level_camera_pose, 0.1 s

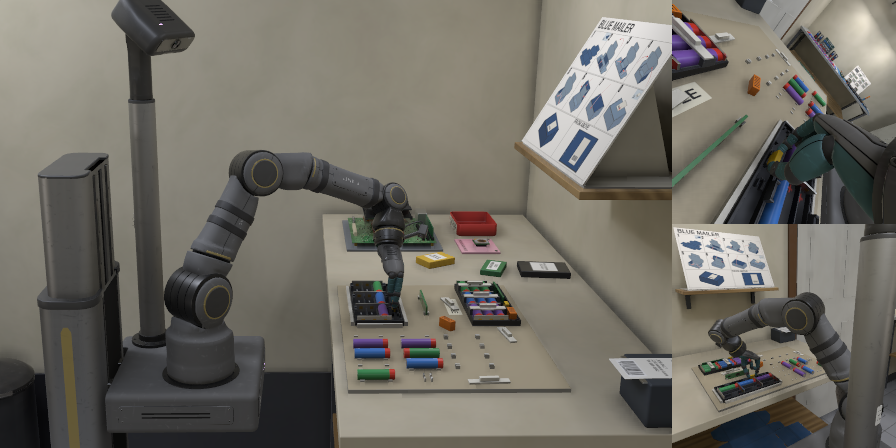R 128 635 1683, -1 100 1, 0 1 -100, 7, tips 13 27 104, 13 55 105, 5 38 52. Base. Camera 668, 0 27 96, 100 -1 0
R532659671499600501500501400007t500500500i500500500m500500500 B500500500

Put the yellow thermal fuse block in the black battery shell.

R532659671499600501500501400000t501504498i500494499m500500501
